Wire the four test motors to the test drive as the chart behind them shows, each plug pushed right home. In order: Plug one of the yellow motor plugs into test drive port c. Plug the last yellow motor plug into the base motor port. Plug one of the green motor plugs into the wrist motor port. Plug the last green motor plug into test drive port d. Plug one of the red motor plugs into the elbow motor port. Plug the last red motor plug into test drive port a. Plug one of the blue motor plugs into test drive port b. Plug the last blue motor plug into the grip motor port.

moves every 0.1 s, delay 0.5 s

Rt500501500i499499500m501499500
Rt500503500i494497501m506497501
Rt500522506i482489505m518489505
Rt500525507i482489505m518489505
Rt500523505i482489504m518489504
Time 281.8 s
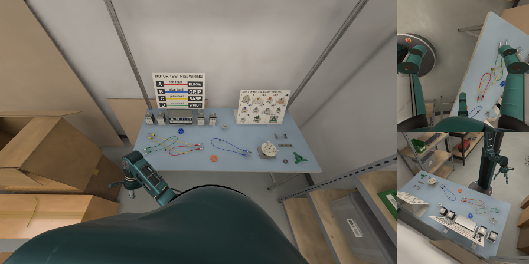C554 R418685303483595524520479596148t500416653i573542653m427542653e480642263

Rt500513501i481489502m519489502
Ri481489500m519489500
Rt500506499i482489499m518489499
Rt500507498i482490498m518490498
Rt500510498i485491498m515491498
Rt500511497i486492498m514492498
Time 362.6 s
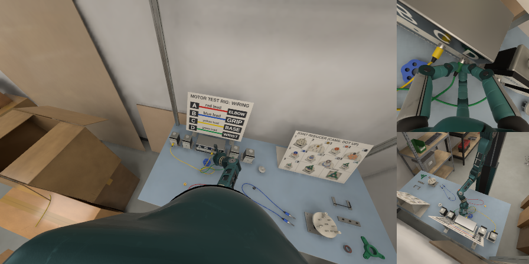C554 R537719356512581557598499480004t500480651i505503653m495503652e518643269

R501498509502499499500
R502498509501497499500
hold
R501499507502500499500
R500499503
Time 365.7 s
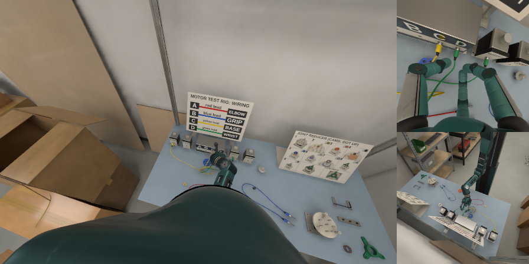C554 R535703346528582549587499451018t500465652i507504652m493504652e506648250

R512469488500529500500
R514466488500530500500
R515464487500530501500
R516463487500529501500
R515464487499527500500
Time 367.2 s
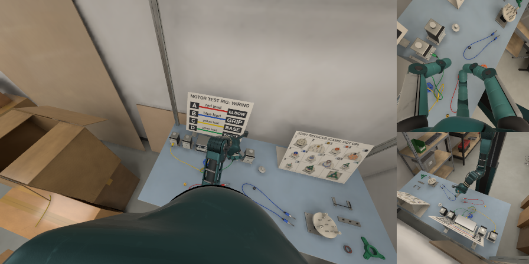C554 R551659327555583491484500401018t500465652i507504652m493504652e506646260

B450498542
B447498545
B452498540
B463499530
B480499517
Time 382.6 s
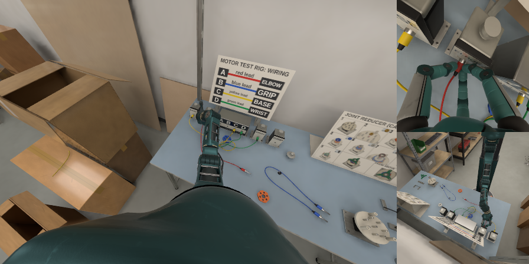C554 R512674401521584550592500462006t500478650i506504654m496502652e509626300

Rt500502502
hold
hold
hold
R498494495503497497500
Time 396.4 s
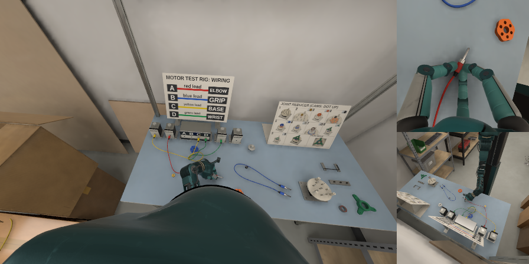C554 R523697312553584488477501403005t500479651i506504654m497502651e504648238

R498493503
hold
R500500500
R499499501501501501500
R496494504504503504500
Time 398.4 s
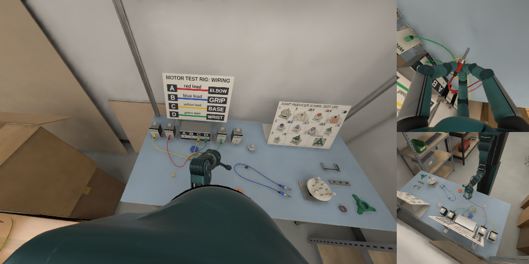C554 R510670325490593535417512446005t500479651i506504654m496502652e503648237

R490497509508517524500
R491497509507517525500
R490498510506517525500
R490499510506517525500
R489499510505517525500
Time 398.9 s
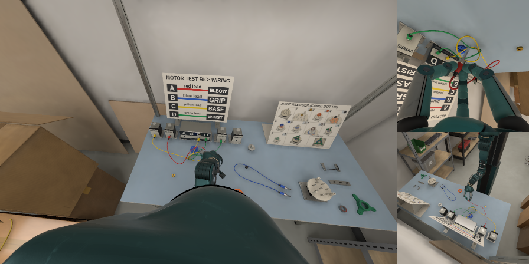C554 R505667330470575559405482475005t500479651i506504654m496502652e502648232

R489499509503517526500
R489499510502516526500
R489501510502516526500
R489501511501516526500
R489501510500516526500
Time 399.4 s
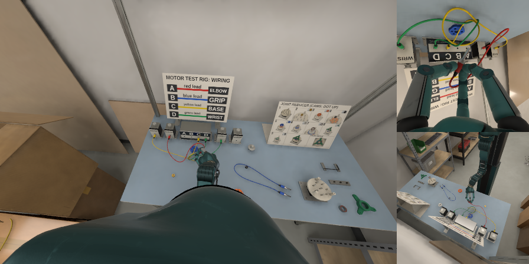C554 R499665336463552577418443498005t500479651i506504654m496502652e502647229

R489501511499516526500
R489503511498516526500
R489503511497516526500
R489504510496516526500
R488504511495516526500t500519491i471483476m526485479
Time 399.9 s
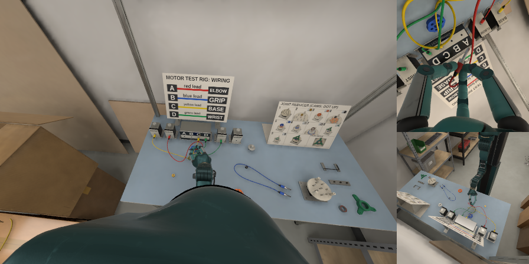C554 R494664342468533589455412516005t500479651i506504654m496502652e502647229

R489504511494516525500
R489505511493516525500t500522489i468482472m529483475
R489505511492516525500t500525487i466480468m531482471
R489506511491516525500t500526486i464479466m532481469
R489506511490516525500
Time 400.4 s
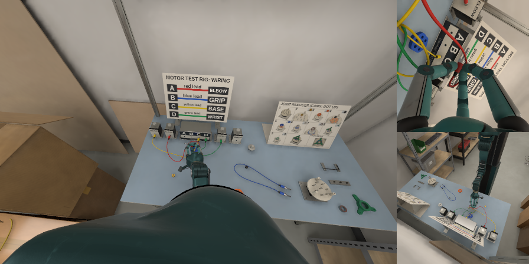C554 R488666347482526595506404527005t500479651i506504654m496502652e503647232

R490508510489516524500
R490509510488516523500
R491510510488516523500
R492511510487517523500
R493513509485517522500
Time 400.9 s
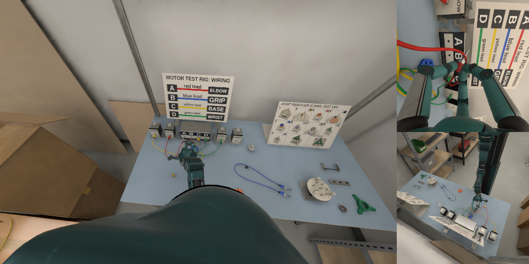C554 R483669353497535594554422530005t500479651i506503654m496502652e503648239

R493513508485516521500
R495515508484516520500
R496516508483516519500
R497515508483515517500t500523488i467481470m530483473
R497515507485513514500t500517492i473484478m524486481
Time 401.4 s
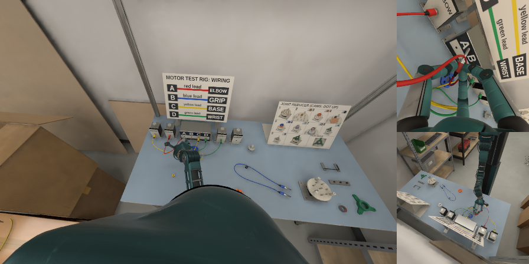C554 R478675358506556583588458522005t500479651i506503654m496502652e502648249

R497517507489509509500
R498517506494505505500t500518491
R499511504497502502500m525486480
hold
hold
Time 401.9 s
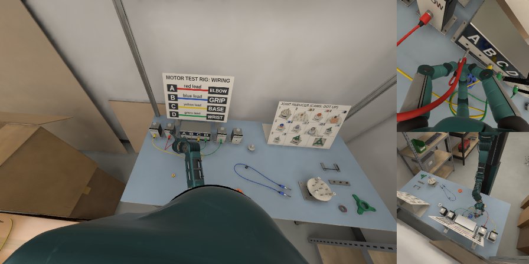C554 R476683361504579561600494501005t500479651i506503654m496502652e500646261

hold
R500500502
R499501504
R499500505501499500500
R500500504
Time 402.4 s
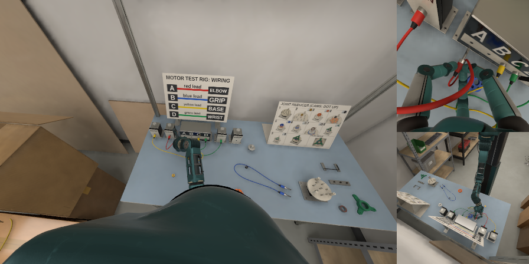C554 R475689363503585553600500495005t500479651i506504654m496502652e500645266

R501500504
R500500505
R500499505
R500499505
R501499506
R501499507
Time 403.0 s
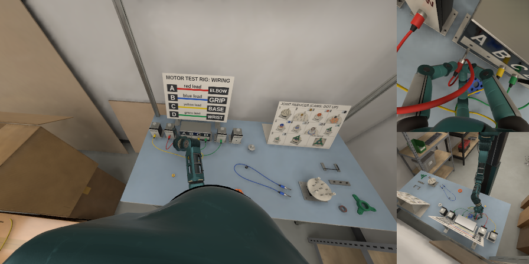C554 R475689365502584554600500496005t500479651i506504654m496502652e500644268

R501499509
R501499511
R501500512
R502499515t500521489i470482474m528484476
R501500516t500523488i467481470m531482473
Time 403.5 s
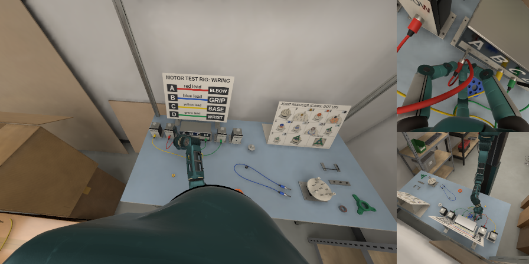C554 R475689368502584554600500496005t500479651i506504654m496502652e499644270

R501499517t500525486i465480466m533481469
R501499517
R501500515
hold
hold
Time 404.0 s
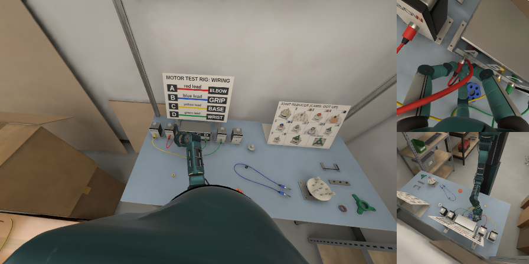C554 R475689372502585553600500496005t500479651i506503654m496502652e499642276

hold
hold
R500499508
R500499504
R500499502
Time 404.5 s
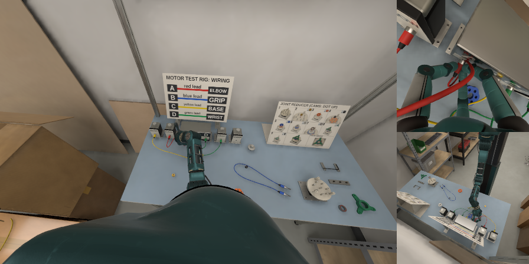C553 R475689375502585553600500496004t500480651i505503653m496503652e499641279

R500500500
R500500500
hold
hold
Rt500489499i499500497m499501499
Rt500487498i500500497
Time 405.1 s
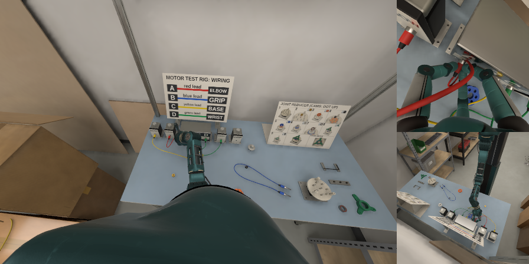C554 R475689374502585553600500496004t500480651i506503653m496502652e499641277

Ri499500497
Rt500488500i498499498
R499500499t500496502i498499499
Rt500500502
Rt500503502
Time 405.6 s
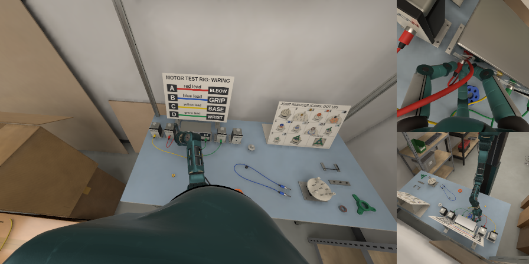C554 R475689374502584554600500496008t500476650i507504653m495503652e499641276

Rm503498499
Rm504498498
Rm505497497
Rm505497497
hold
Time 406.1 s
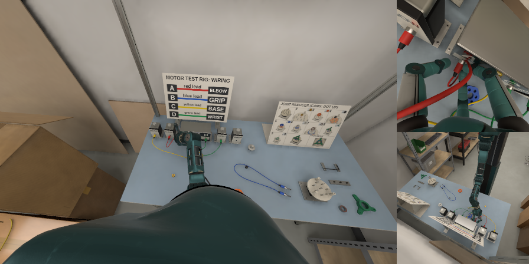C554 R475689374502584554600500496018t500465651i508504652m493504652e499641276

R500500499m506497496
R502501497503503500500
R504502494505506500500m504497497
R504501495504505500500m501499499
Rt500499501m500500501
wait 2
Rm501500500
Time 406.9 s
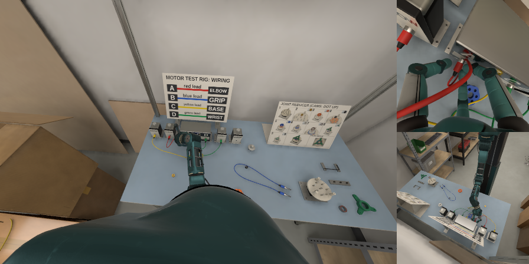C554 R476689373504583556600500493016t500466652i508505652m495503650e499642275

hold
Rt500506500i496498501m503498501
R500500500i496498500
Rt500506500i495497500m505497500
Rt500506500i493496499m506497499
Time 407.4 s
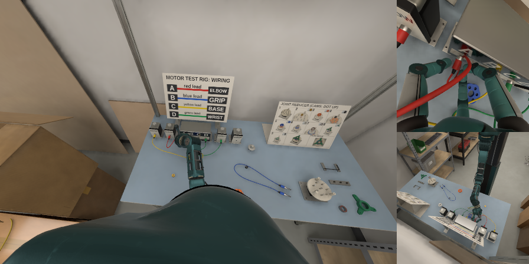C554 R477690372505581558599501490017t500465653i508505652m494504652e499643271

Rt500504499i492495496m508496496
Rt500514495i480488487m520489487
Rt500524489i468482474m532482474
Rt500530485i462478464m538478464
hold
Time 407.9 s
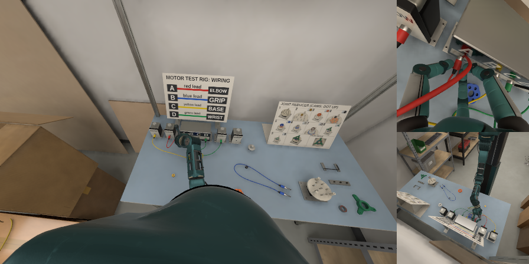C554 R477690372505581558600501490013t500471653i508504655m494503654e499643272

hold
R504501500
hold
R502500500
R499500500
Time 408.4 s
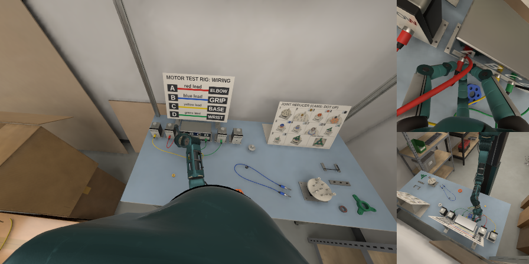C554 R477690372505581558600501490005t500478651i505503654m496502654e500643271

R497500500500500499500
R498499500
R499499504
R500499510500499500500m538478463
R501498513
hold
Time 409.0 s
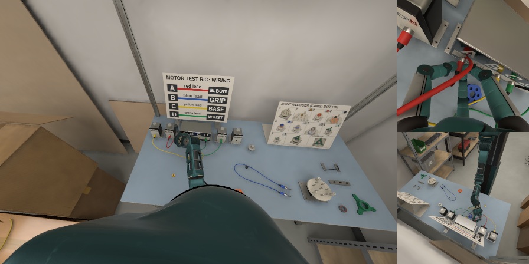C554 R476690372505581558600501490005t500479651i505503654m496503654e499643272

R501498512
hold
R500498509
R500499506
R500499503
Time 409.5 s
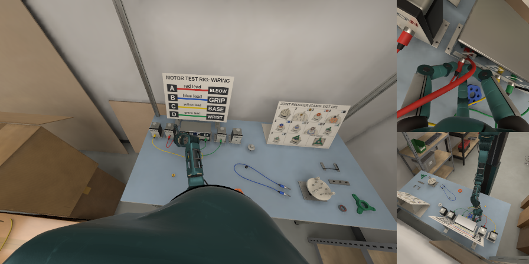C553 R475690374505582557600500491005t500479651i505503654m495503654e499642275

R499500501
R499500500
hold
hold
Rt500505496i478487482m523487481
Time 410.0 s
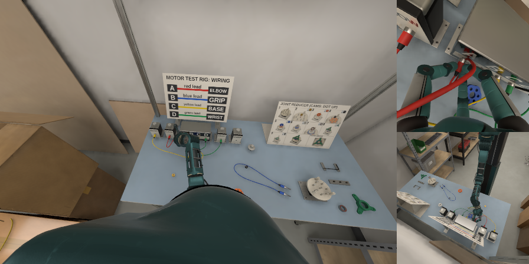C554 R475690374505582557600500491005t500479651i505503654m495503654e499642275

Rt500486499i502501498m496502499
Rt500488498
Rt500487498i500500497m499501498
Rt500492501m502499498
Rt500498503i498499499m504498497
Rt500502503i498499499m506497495
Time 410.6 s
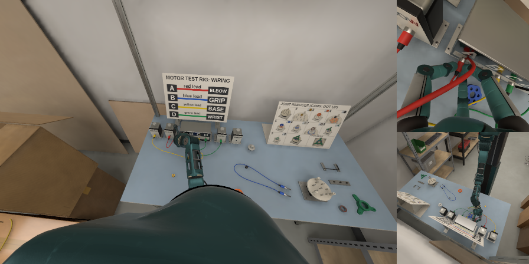C554 R475690373505581558600500491005t500479651i505503654m495503654e499643272

Rm506496495
Rm507496494
Rm508495494
Rm509495494
Rm509495495
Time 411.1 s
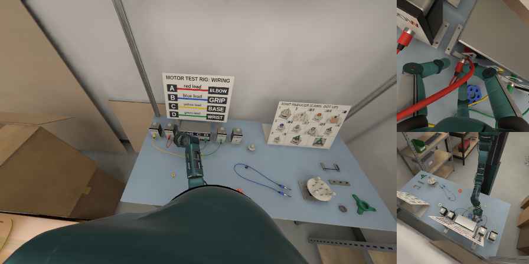C554 R475690373505581558600500491019t500463650i507504652m492504653e499643272

R500499500m510494496
R502498498502503500500m509495497
R504498497503505500500m509495498
R503499497502504500500m502499500
R502499499t500499501m498501500
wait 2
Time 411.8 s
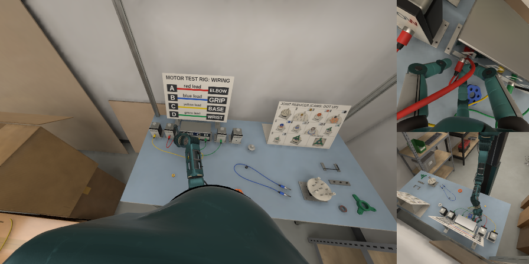C554 R475690373505581558600500491016t500466652i508505652m495503651e499643272

Rm499500500
R500500500
Rt500505500i496498500m503498501
hold
Rt500505500i496497500
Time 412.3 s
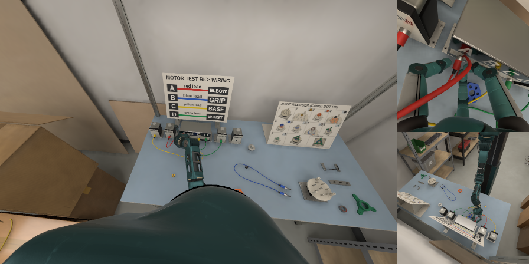C554 R477689372508580560599500486017t500465652i509505653m495503651e499644270

Rt500505500i494496499m505497499
Rt500505500i493496499
Rt500502499i495497497
Rt500509497i485491491m515492491
R501500501t500519492i473484480m527485480
Rt500528487i463479467m536479467
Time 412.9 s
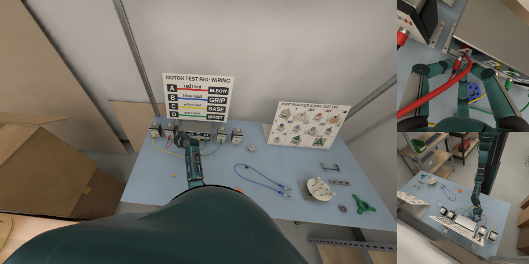C554 R477689372508580560599500486013t500470653i508505654m494503654e499644270

Rt500527485i462478464m537479464
Rt500525486
hold
R502500500
R498500500500499499500
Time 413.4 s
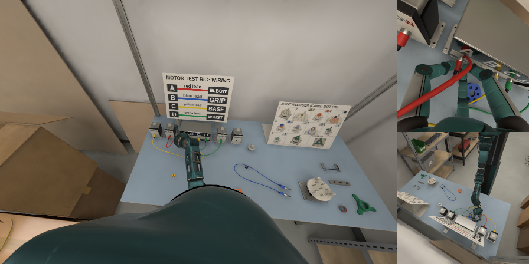C554 R476689372508580560599500486007t500477651i506504654m496502654e499644270

R497500501500497499500
R498499501500496500500
R500499504
R501499510500498500500
R501499513500499500500
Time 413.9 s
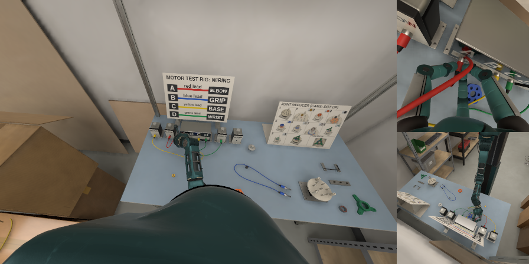C554 R476689372508580560599500486005t500479650i505503654m496503654e499643270

R501498512
Rt500522488
hold
R501499509
R500499506
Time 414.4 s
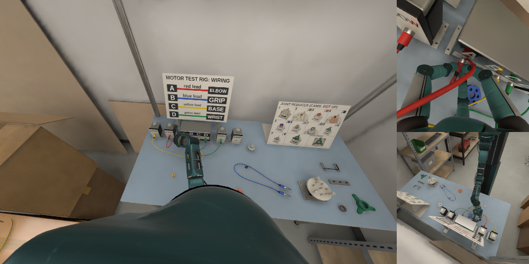C554 R475689374505581559600500491004t500480650i505503654m495503654e499643273

R500499503
R500500501
R500500500
hold
hold
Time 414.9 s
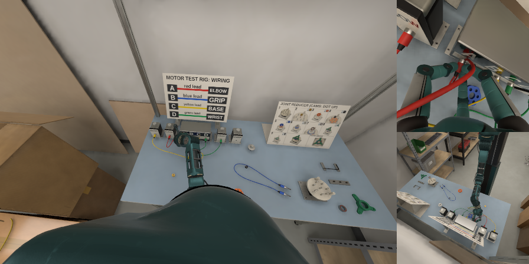C553 R475689374505581559600500492004t500480650i505503654m495503654e499643274

R499500498
R499500496
R499501493
R499501490
R498500488
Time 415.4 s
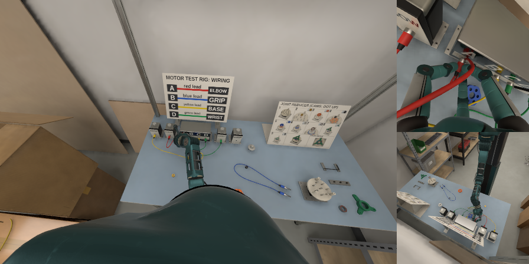C554 R475689373505580559600500491004t500480650i505503654m495503654e499643272

R498500486
R498501484
R498500484
R498500486
R498500489
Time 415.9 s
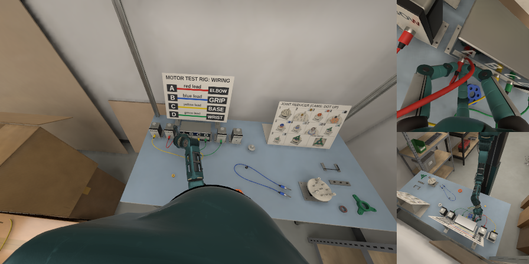C554 R475689371506580560600500491004t500480650i505503654m495503654e499644269

R499501488
R499501487
R499500491
hold
hold
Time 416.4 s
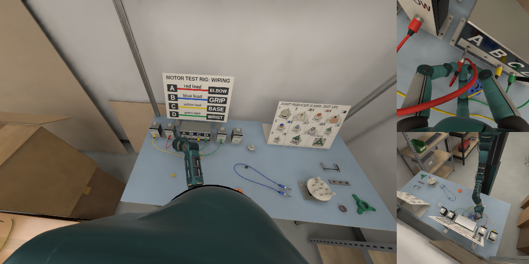C554 R475689365505580560600500491004t500480650i505503654m495503654e499645265

hold
hold
hold
R501498499501500499500
R502490495504497497500
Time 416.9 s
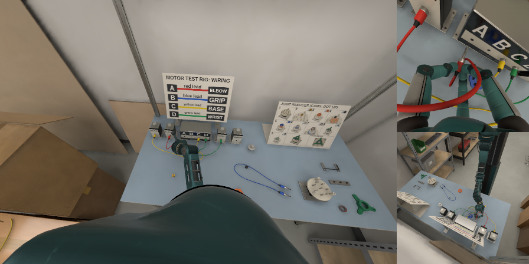C554 R474689361505580560600500491004t500480650i505503654m495503654e500646260

R503482491508494493500
R505478489513489488500
R506477489517486483500
R507476491518485479500
R508476493518484477500
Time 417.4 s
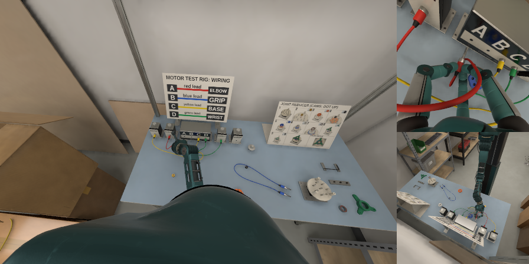C554 R474689361506579560600499492004t500480650i505503654m495503654e500646260

R509478495518484477500
R511479496517485476500
R512479497516486475500
R512480498515486474500
R513481499514487473500
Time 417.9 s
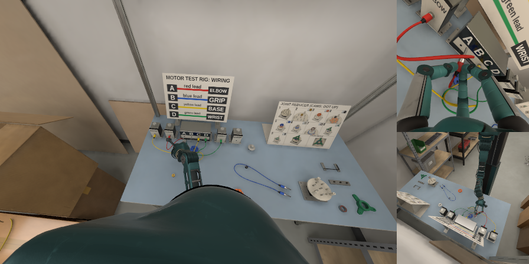C554 R477676357509558581595472510004t500480650i505503654m495503654e502648249

R514482501513487473500
R514482502512487472500
R515483502511488471500
R515483502510489471500
R516484501509489471500
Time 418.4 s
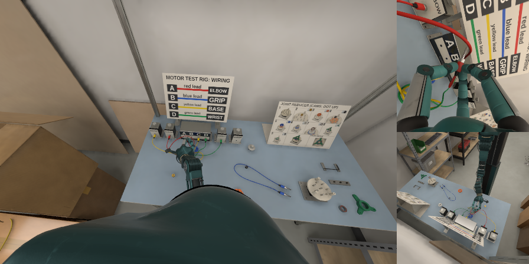C554 R483665355504529596569430518004t500480650i505503654m495503654e503648240

R517486499507489470500
R518489495506489469500
R518493491504490469500
R517498488502490469500
R515502486500489469500
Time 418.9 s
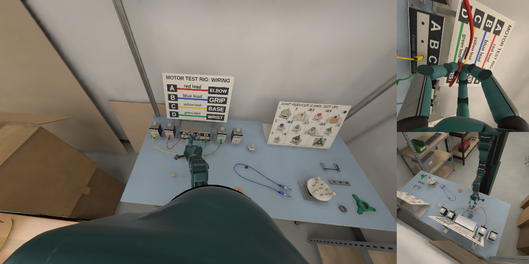C554 R490655356491510599522403511004t500480650i505503654m495503654e503648237

R514504485498489469500
R512506485496488469500
R510508485495488470500
R509509485494487471500
R508509485493486471500
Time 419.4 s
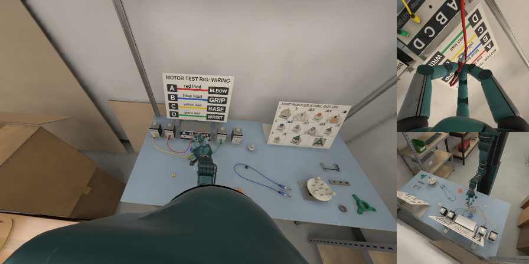C554 R499651352476511596466406502004t500480650i505503654m495503654e502648234

R507510485492486471500
R506510485492486472500
R505511486491485473500
R505511486490484473500
R505511486490483473500
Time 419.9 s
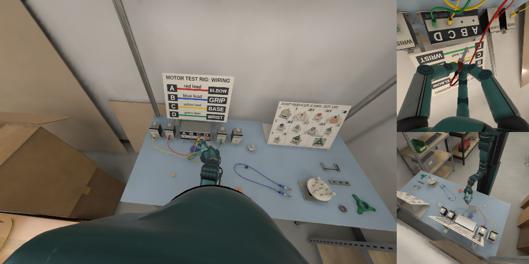C554 R505656344466534588423437495004t500480650i505503654m495503654e501647231

R505512486489483474500
R504512486488483475500
R504510487489484477500
R503506492493490485500
hold
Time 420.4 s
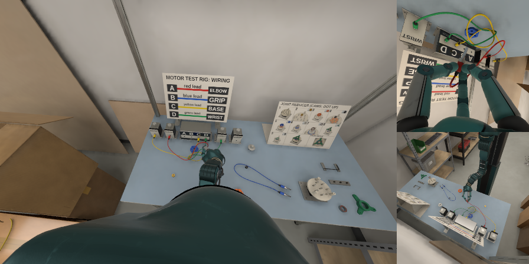C554 R508662336469564571405479477004t500480650i505503654m495503654e501647230

hold
R500500500500500500500
R500501499499499498500
R501505495495493490500
R503509490490486482500
